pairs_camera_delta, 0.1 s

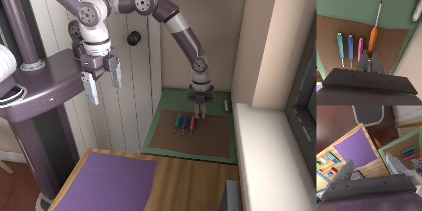R -155 -41 702, 3 83 55, 50 -49 71, 94. L 168 35 951, 8 84 54, 97 7 -25, 14. Base. Camera 1371, -3 -83 -55

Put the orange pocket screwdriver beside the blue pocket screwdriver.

R: position x=+0 y=+0 z=+0 rotation rx=+0.0 ry=+0.0 rz=-0.1 | L: position x=-27 y=+23 z=-35 rotation rx=-0.2 ry=-1.0 rz=+0.6 grip=-5 | base forward=+0 left=+0 turn_left=+0.0
